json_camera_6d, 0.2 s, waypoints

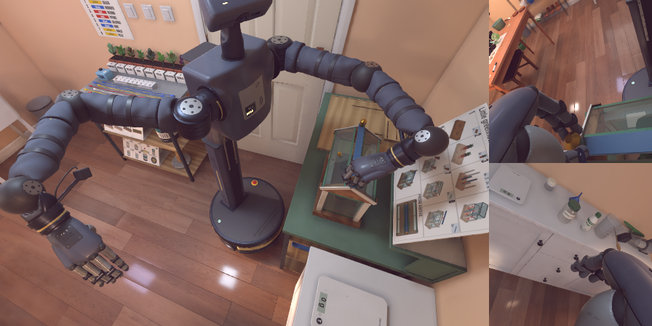R -331 221 565, 8 61 79, 77 47 -44, 96, tips 15 -12 123, 21 106 124, 4 106 125, -13 107 122, -28 104 102. L 349 51 726, 5 56 82, 100 -5 -3, 13, tips 20 -33 124, 24 -61 126, 5 -61 124, -10 -40 59, -21 -40 54. Base. Camera 913, -8 -61 -79
{"right": {"position": [-0.331, 0.221, 0.565], "rotation": [0.637, -0.638, 0.433, 0.767, 0.468, -0.438], "gripper": 0.096, "thumb": [0.015, -0.012, 0.123], "index": [0.021, 0.106, 0.124], "middle": [0.004, 0.106, 0.125], "ring": [-0.013, 0.107, 0.122], "little": [-0.028, 0.104, 0.102]}, "left": {"position": [0.349, 0.051, 0.726], "rotation": [-0.021, -0.825, 0.565, 0.998, -0.047, -0.031], "gripper": 0.013, "thumb": [0.020, -0.033, 0.124], "index": [0.024, -0.061, 0.126], "middle": [0.005, -0.061, 0.124], "ring": [-0.010, -0.040, 0.059], "little": [-0.021, -0.040, 0.054]}, "base": [0.000, 0.000, 0.000]}

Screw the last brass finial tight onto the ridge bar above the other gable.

{"right": {"position": [-0.331, 0.221, 0.566], "rotation": [0.637, -0.638, 0.432, 0.767, 0.468, -0.439], "gripper": 0.096, "thumb": [0.015, -0.012, 0.123], "index": [0.021, 0.106, 0.124], "middle": [0.004, 0.106, 0.125], "ring": [-0.013, 0.107, 0.122], "little": [-0.028, 0.104, 0.102]}, "left": {"position": [0.348, 0.050, 0.726], "rotation": [0.101, -0.827, 0.554, 0.993, 0.050, -0.106], "gripper": 0.000, "thumb": [0.015, -0.052, 0.117], "index": [0.022, -0.051, 0.122], "middle": [0.006, -0.054, 0.121], "ring": [-0.010, -0.041, 0.057], "little": [-0.021, -0.041, 0.052]}, "base": [0.000, 0.000, 0.000]}
